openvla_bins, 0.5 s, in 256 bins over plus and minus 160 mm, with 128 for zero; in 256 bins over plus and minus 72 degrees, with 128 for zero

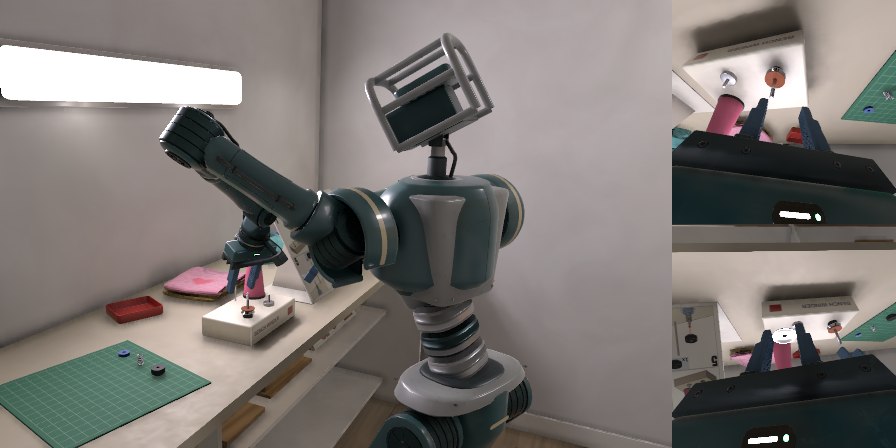R -62 128 1363, -54 80 27, -18 21 -96, 31. L -222 143 1266, -29 83 48, -74 12 -66, 44. Base. Camera 553, 3 -98 -21

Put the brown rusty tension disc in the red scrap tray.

128 128 128 128 128 128 64 138 152 143 128 128 128 103 128 128 128
